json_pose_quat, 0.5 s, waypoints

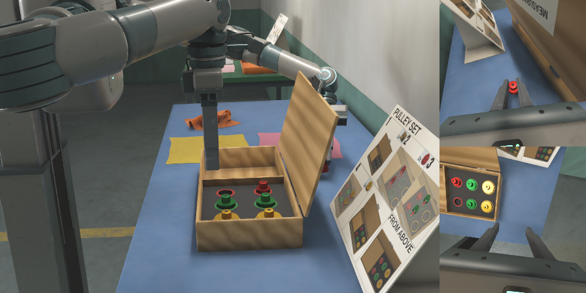R 368 -410 1058, 0 0 -100, 0 -100 0, 75. L 678 51 861, -16 -69 -71, -97 23 0, 21. Base. Camera 378 -1276 1379, 0 94 -33, 100 -2 -4
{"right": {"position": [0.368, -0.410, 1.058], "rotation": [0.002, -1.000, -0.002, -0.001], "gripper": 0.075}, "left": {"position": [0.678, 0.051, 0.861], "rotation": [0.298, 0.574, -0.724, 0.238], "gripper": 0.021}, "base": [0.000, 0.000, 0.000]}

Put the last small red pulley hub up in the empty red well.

{"right": {"rotation": [0.001, -1.000, -0.002, -0.001]}, "left": {"position": [0.687, 0.192, 0.918], "rotation": [0.300, 0.573, -0.724, 0.238], "gripper": 0.013}}
